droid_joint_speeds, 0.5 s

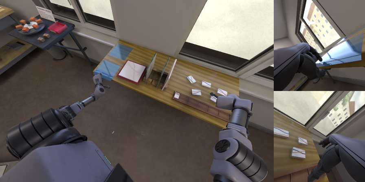R joints 70 3 8 137 33 -136, 806 -288 150, 24 -27 -93, 88 -34 32, 96, tips 15 -12 123, 26 105 124, 5 106 125, -16 106 122, -40 102 103. L joints -17 34 60 -76 -47 141, 339 680 2, 35 60 -72, -33 -64 -69, 16, tips 15 -25 124, 22 -68 125, 5 -43 74, -11 -40 66, -27 -37 59. Torso joints 526. Base. Camera 204 42 797, 31 29 -91, 68 -73 0

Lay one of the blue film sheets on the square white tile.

[0.00, 0.00, 0.01, 0.01, 0.00, -0.01, 0.00, 0.000, 0.000, 0.000, 0.000, 0.000, 0.000, 0.000, 0.000, 0.000, 0.000, 0.000, 0.000, 0.000, 0.000, 0.000, 0.04, -0.01, 0.00, -0.01, -0.03, -0.04, 0.97, 0.000, -0.012, 0.000, -0.001, 0.014, 0.000, 0.000, 0.000, 0.000, 0.000, 0.000, 0.000, 0.000, 0.000, 0.000, 0.000, 0.000, 0.000, 0.000]
